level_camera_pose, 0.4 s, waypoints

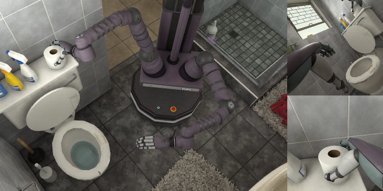R -425 1286 888, -69 70 -15, -35 -15 92, 81, tips 16 -4 141, 21 93 141, 4 91 140, -12 90 136, -28 93 121. L 95 1586 494, -72 69 -3, 69 72 3, 114, tips 15 25 137, 21 -109 140, 4 -110 140, -13 -110 136, -28 -111 118. Camera 2273, 5 89 46, 100 -5 0
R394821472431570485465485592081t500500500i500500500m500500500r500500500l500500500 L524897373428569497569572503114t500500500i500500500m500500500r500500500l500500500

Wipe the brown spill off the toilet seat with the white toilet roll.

R412815460431571484463485592067t500525500i500489500m500490499r500495500 Lt500501500i500500501
